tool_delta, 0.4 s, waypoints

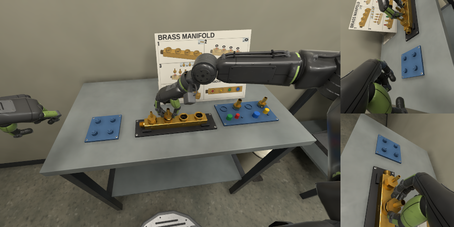R -10 393 360, 0 100 0, -96 0 29, 25, tips 15 24 124, 24 64 125, 6 64 125, -10 42 56, -22 41 51. L -368 325 245, -23 93 29, -80 0 -61, 22, tips 17 -21 106, 17 -73 107, 6 -43 74, -10 -40 66, -21 -39 60. Base. Head -7 47. Camera 1346, 0 74 68, 100 0 0

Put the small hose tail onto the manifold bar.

R500500504500500500485t501517496i499492498m500492497r500501500l500501500 L500500500500500500501t500500500i500500500m500500499r500500500l500500500 B500500500 E500500
